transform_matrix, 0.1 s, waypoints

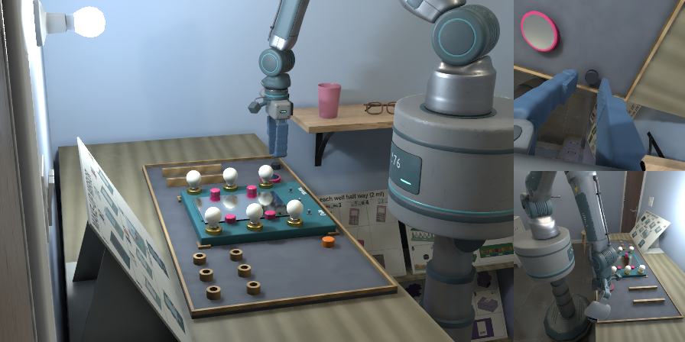R 351 -379 57, 0 0 -100, 0 -100 0, 35. Base. Camera 948 1399 663, -28 -90 -34, -96 29 1
matrix: 1.000 0.003 0.000 0.351 0.003 -1.000 -0.005 -0.379 0.000 0.005 -1.000 0.057; gripper: 0.035
base: 0.000 0.000 0.000

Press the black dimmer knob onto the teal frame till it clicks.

matrix: 1.000 0.006 0.002 0.351 0.006 -1.000 -0.009 -0.380 0.002 0.009 -1.000 0.048
